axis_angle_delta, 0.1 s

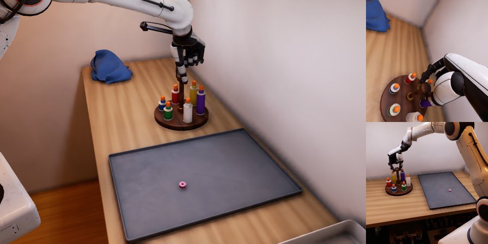R 804 65 174, 0 0 -100, 84 54 -1, 4, tips 3 48 176, 39 84 178, 10 63 99, -14 59 88, -31 58 79. Base. Camera 112 -676 603, 58 62 -53, 73 -68 1

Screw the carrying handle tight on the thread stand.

position: 0.0 0.0 0.0; gripper: 0.0; thumb: 1.2 0.4 -0.2; index: -0.8 -0.5 -0.2; middle: 0.0 0.0 -0.1; ring: 0.0 0.0 0.0; little: 0.0 0.0 -0.1
base: 0.0 0.0 0.0
